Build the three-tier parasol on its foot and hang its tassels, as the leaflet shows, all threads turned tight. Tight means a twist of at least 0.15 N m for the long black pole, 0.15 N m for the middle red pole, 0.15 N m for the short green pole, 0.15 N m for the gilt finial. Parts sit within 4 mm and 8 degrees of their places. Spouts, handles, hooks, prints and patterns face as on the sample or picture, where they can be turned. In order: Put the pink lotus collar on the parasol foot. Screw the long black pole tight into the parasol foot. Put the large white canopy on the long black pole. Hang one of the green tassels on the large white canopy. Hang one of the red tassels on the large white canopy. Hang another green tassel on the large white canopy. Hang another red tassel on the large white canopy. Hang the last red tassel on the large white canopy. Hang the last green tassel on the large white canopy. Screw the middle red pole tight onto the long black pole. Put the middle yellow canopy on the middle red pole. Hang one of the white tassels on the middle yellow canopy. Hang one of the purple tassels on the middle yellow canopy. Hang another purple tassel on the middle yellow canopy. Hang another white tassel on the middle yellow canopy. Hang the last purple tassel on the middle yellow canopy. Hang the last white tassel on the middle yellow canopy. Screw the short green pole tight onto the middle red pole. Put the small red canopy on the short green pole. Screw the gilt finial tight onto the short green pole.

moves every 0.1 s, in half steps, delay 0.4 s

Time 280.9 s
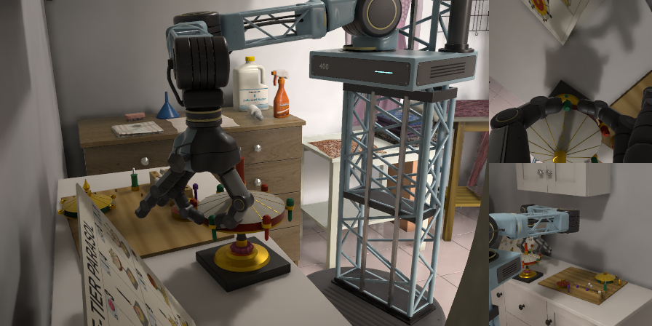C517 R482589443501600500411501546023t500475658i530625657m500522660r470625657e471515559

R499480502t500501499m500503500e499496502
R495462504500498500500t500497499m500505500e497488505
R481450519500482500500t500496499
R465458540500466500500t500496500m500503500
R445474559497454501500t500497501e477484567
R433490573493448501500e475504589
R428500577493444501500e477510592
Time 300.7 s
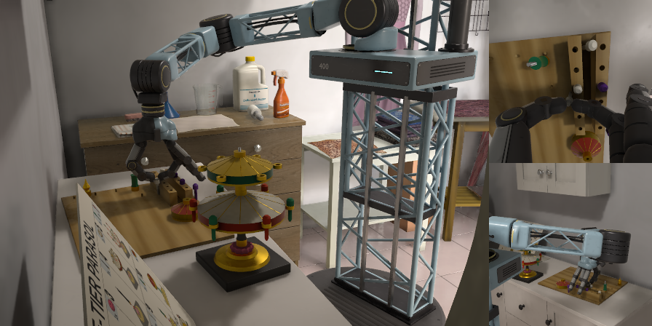C517 R438607557499600500595501530007t500481658i530610669m500512660r470613666e479518663

R500472500
R500456500e500478504
R504444497e500474504
R515434476501498498500e491468491
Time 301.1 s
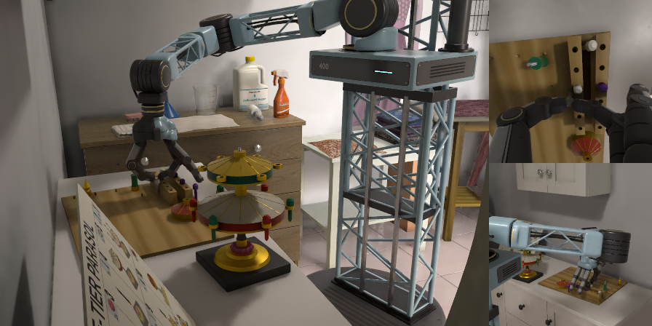C517 R438606557499600500595501530007t500482658i530610669m500512660r470608670e479517663

R530428450e481464472
R545434426501496498500e473466453
R551442414500494500500e469472440
R556450410500492500500e468476430
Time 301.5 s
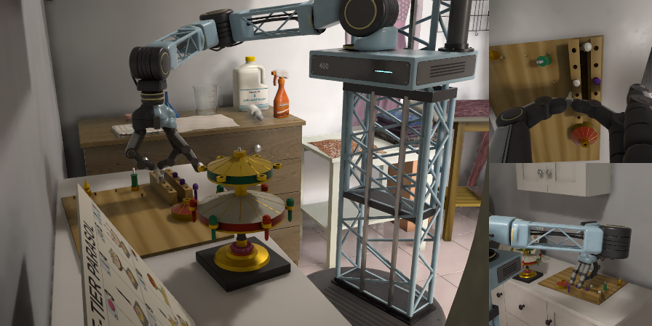C517 R439597557499600500595501530007t500482658i530610669m500512660r470606671e479513664

R555450407500494500500
R557450408499494497500e470474422
R557450408499494497500
R557450408500494500500e475480420
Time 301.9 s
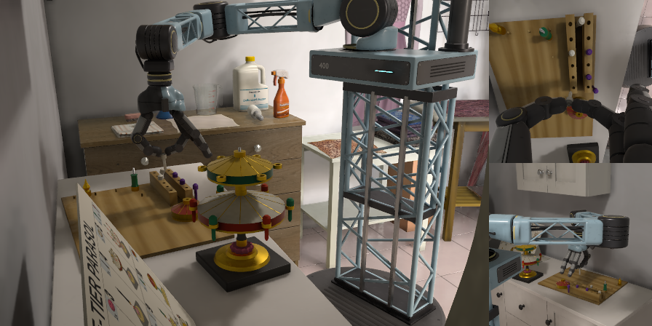C517 R448585542499600500594501534007t500482658i530610669m500512660r470606671e474507656

R555448407500494500500e477478412
R557450408500492500500e481480414
R554450409498492499500e485472410
R556448410498494499500e489470407
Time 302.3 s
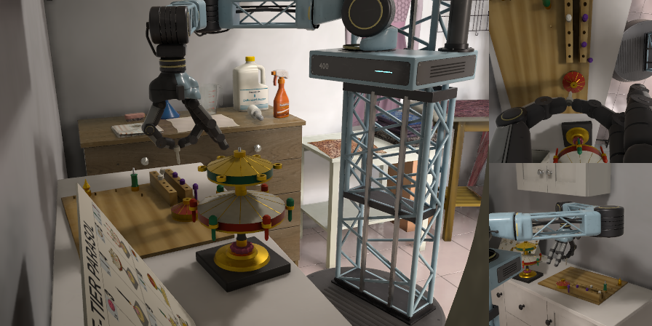C517 R459574523499600501593500538007t500482658i530610669m500512660r470606671e468501640

R557448408500494500500e492472402
R557450408500494500500e495474404
R557452408500494500500e500476400
R556450410498494499500e504474404
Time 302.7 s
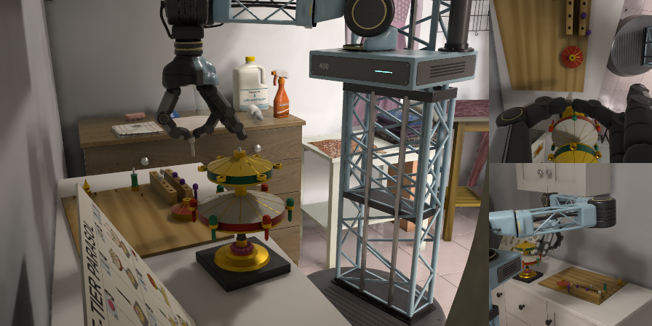C517 R471564504499600500591501542007t500482658i530610669m500512660r470606671e464495622

R556450410498494499500e509472405
R554452409500494500500e513472400
R557456408500492500500e518478396
R559478405500492500500e521488400
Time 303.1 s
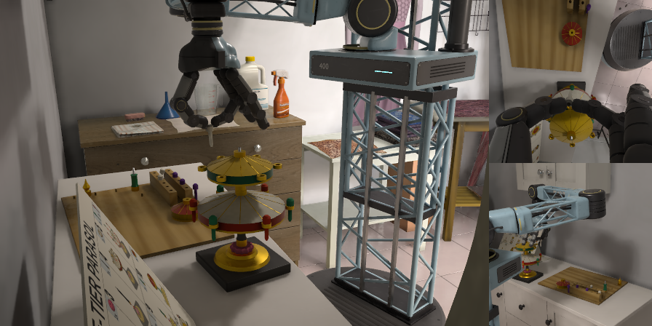C517 R482554485499600501589500546007t500482658i530610669m500512660r470606671e463490601

R558506406498494499500e523504399
R554532413498494499500e523516408
R546548425e522522423
R531550451499496502500e514526449
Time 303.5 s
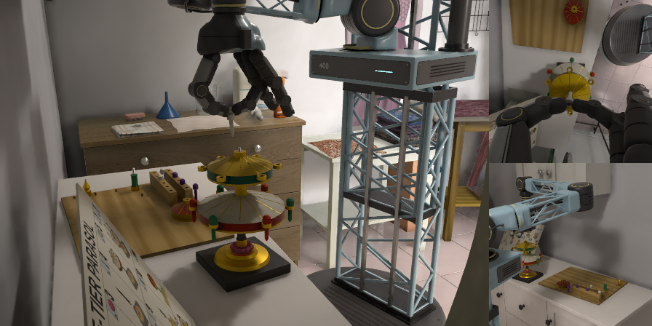C517 R493544467499600501587500550007t500482658i530610669m500512660r470606671e465484581

R516542475e505524478
R504524493
hold
hold
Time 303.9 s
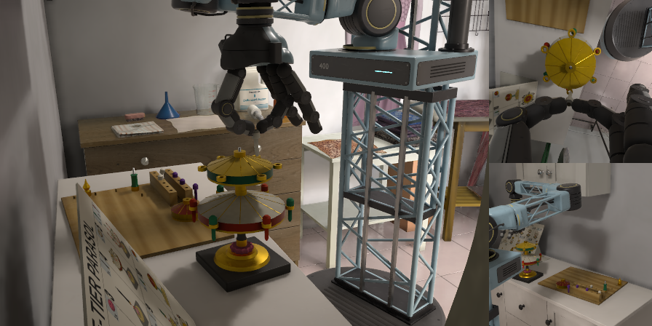C517 R504551450500600501585500553007t500482658i530610669m500512660r470606671e470486562

hold
hold
hold
hold
R495504504
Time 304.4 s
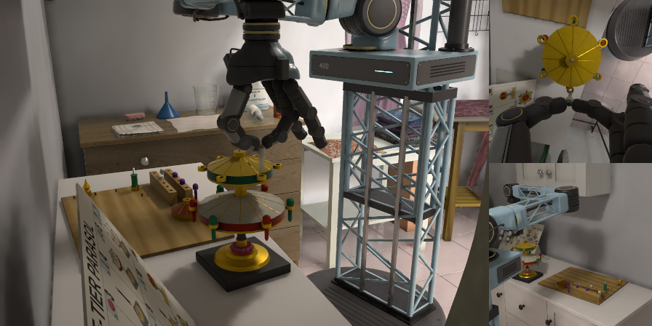C517 R505555448499600501584500554007t500482658i530610669m500512660r470606671e471489558

R493510508
R494516506
R501522503
R503528499e499518497
R504532500e499520497
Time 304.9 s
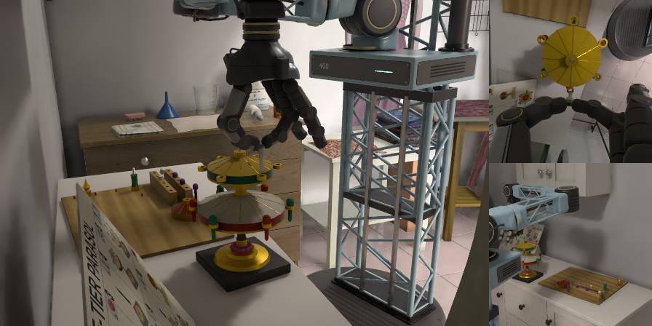C517 R505556448499600501584500554007t500482658i530610669m500512660r470606671e471489558

R503530499e499522497
R504524500
R502514501
hold
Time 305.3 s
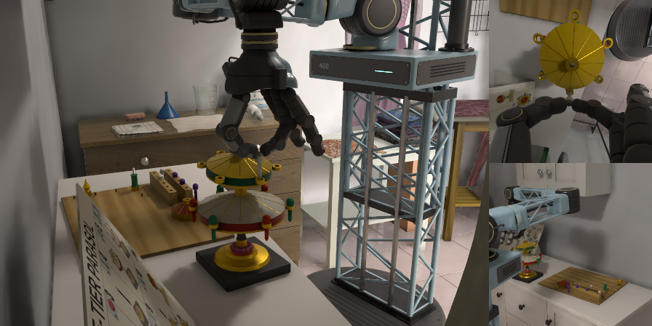C517 R504560449499600501584500554007t500482658i530610669m500512660r470606671e470491559

R500500500
hold
hold
hold
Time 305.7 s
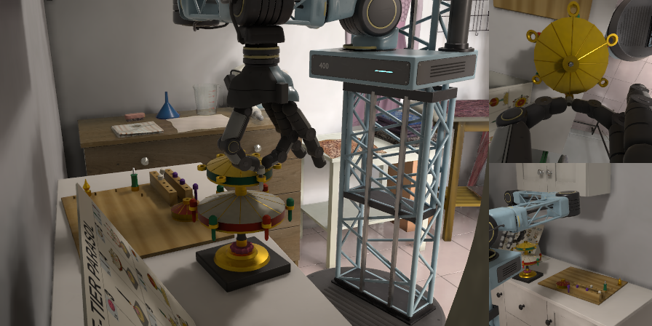C517 R505565449499600501584500554007t500482658i530610669m500512660r470606671e470494559

Rt500503498i500503498m500497499
R500500500500502500500t500501500i500501499m500499500
Rt500499500i500501500m500501500
R500498500500498500500i500499501
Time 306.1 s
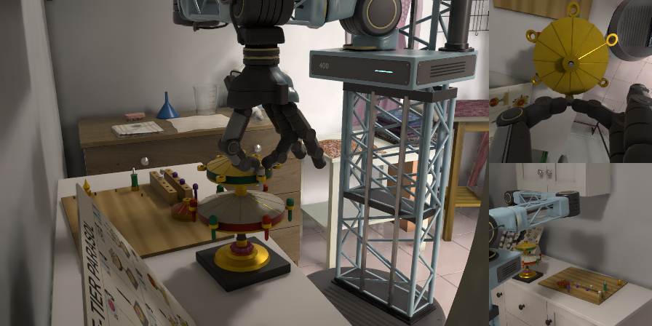C517 R505565449499600501584500554007t500482658i530610669m500512660r470606671e470494559

Rt500498500m500501500
Rt500496500i500505496m500505500r500508495
Rt500494500i500509493m500508500r500513491
Ri500509493m500508500r500512491
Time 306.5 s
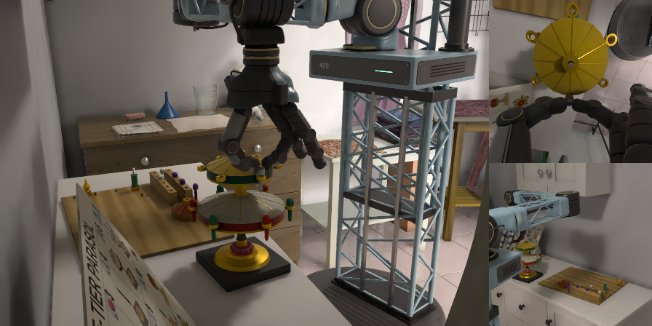C517 R505565449499600501585500553007t500482658i530611668m500512661r470606671e470494559

Ri500508493r500509492
Rt500499500i500506495r500507494
R499498502
R498482504
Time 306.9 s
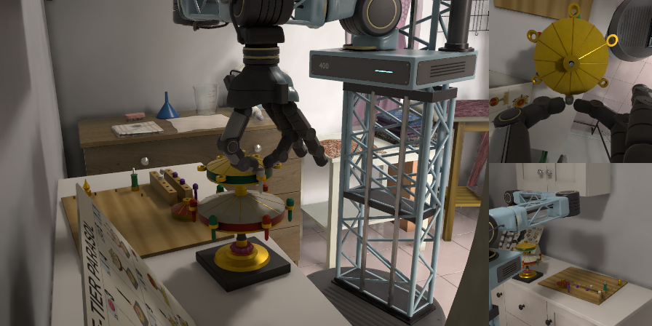C517 R505565449499600501584500554015t500478658i530615665m500517660r470613667e470494559

R495462513i500501499r500501499
R483450539e488478539
R468452567e479480573
R457464588e474486593
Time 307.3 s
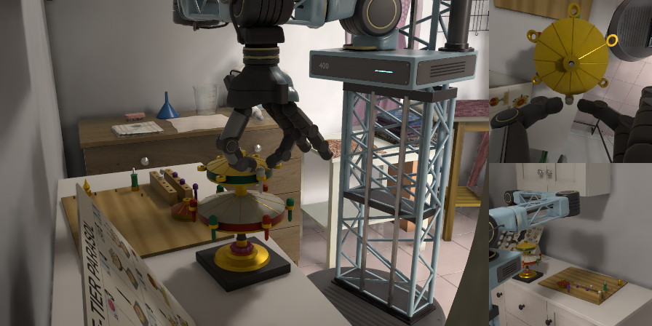C517 R505565449499600501584500554023t500475658i530624658m500522661r470624658e470494559

R454482598e475492605
R455510599e478508604
R454534598e481518606
R455546594e486526602
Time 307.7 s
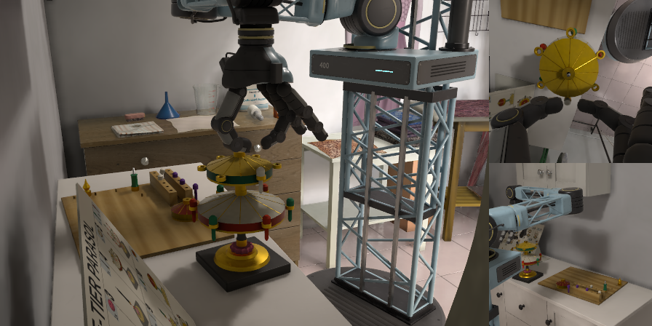C517 R502557456499600500584501554023t500475658i530625657m500522661r470624657e468490566

R456548592e490526602
R457550595e495528602
R457550595e499528602
R456550592e504526598
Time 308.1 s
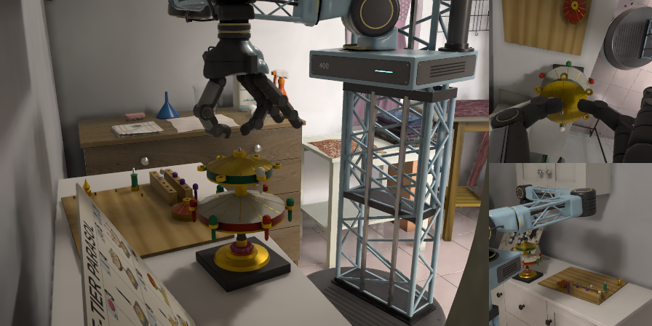C517 R492557476499600500584501554023t500475658i530625657m500522661r470624657e464491587

R456552592500500500500
R456550592
R458548593e515528597
R456550592
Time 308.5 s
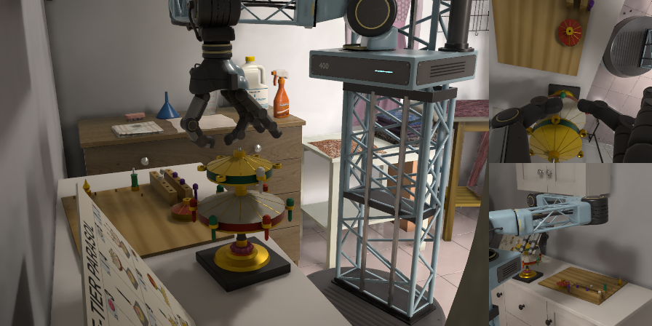C517 R484567495499600500584501554023t500475658i530625657m500522661r470624657e462496608

R456552592
R456550592e528526591
R458548593e532534588
R456550592e534526587
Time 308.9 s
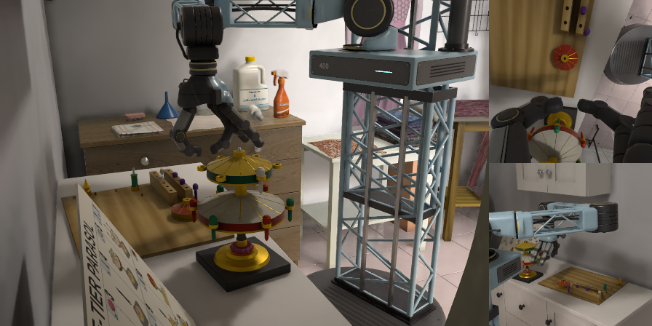C517 R475577514499600500584501554023t500475658i530625657m500522661r470624657e465501629

R456550592e536516581
R459548587e536520572
R464546578e533518561
R476542553e524518540
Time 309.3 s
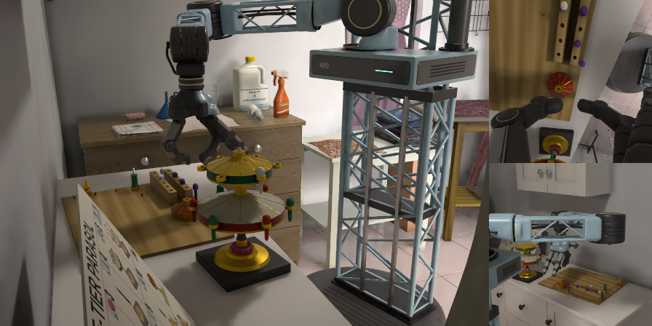C517 R466588533500600500584501554023t500475658i530625657m500522661r470624657e471507648

R487538527e511516517
R496520507e503508504
R499508502
hold
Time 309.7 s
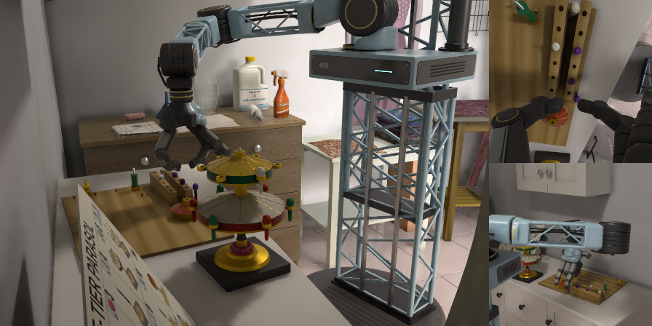C517 R458598550500600500584500554023t500475658i530625657m500522661r470624657e478511663

hold
hold
hold
hold
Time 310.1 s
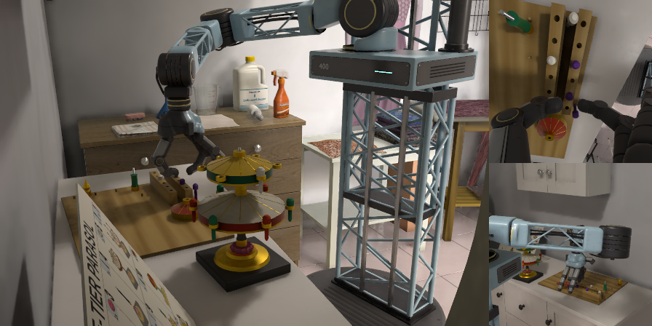C517 R456603554500600500584500554023t500475658i530625657m500522661r470624657e479513665

R500510500
R497520501
R497524501
R498518499e501516498
R501510498
hold
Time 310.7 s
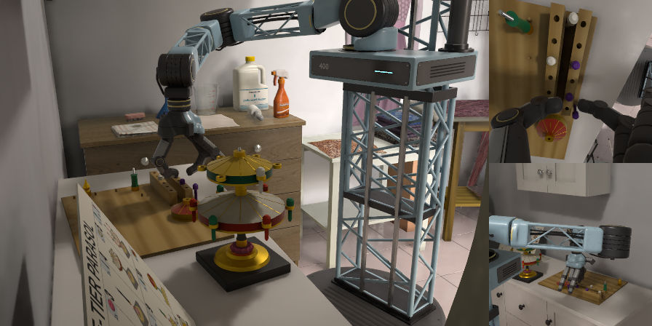C517 R456604554499600500584500554023t500475658i530625657m500522661r470624657e479513665

hold
R502500501t500502499m500498499
Rt500506499m500494499
hold
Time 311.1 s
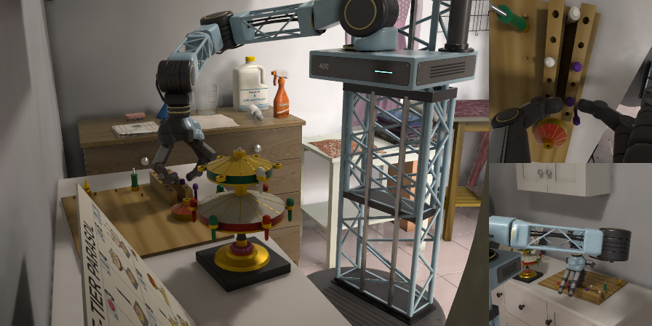C517 R456608554499600500584500554023t500475658i530625657m500522661r470624657e479516665

Rt500504500m500495500
Rt500503500m500495500
Rt500503500m500495500
Rt500504500m500495500
Rt500499500m500499500
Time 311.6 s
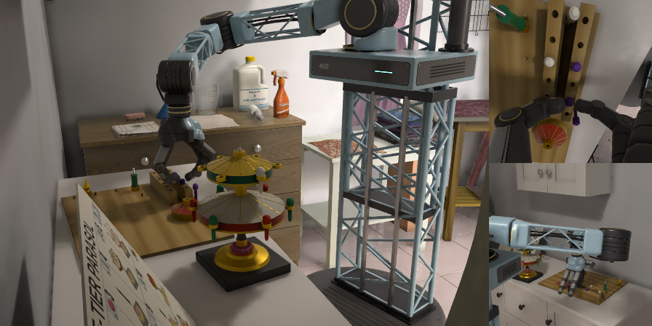C517 R456608554499600500584500554013t500480658i530625657m500516660r470624657e479515665

Rt500500499i500498502m500498499r500498502
Rt500501498i500494505m500497498r500493506
Rt500503498i500493506m500496498r500493506
Rt500503499i500493506r500492506
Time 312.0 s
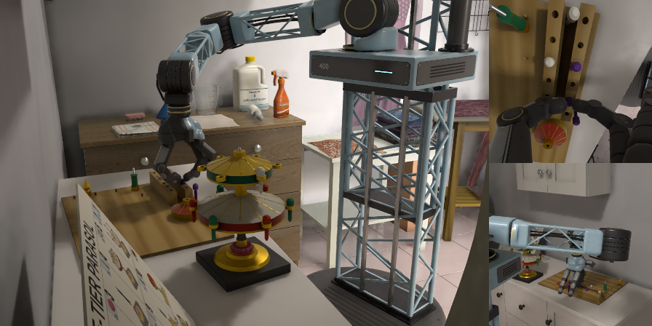C517 R456607554499600500584501554007t500482658i530625657m500512660r470624657e479515665

Ri500492506r500492506
Ri500495504r500492506
Rr500493505
Ri500498501
